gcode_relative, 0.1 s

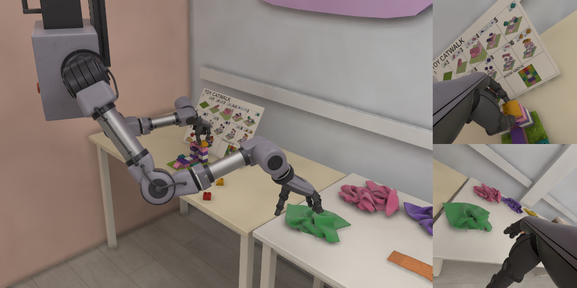R 593 -425 195, 0 0 -100, 100 0 0, 96, tips 15 -12 123, 26 105 124, 5 106 125, -16 106 122, -40 102 103. L 547 372 92, 0 1 -100, -84 -54 -1, 14, tips 17 -26 124, 22 -65 125, 5 -45 63, -12 -43 56, -28 -40 50. Base. Camera -3 -1400 910, 30 86 -41, 95 -33 1

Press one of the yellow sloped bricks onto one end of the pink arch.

T2 G91 G1 X0.0 Y0.4 Z-1.3 A0.0 B0.0 C0.0 S0.0
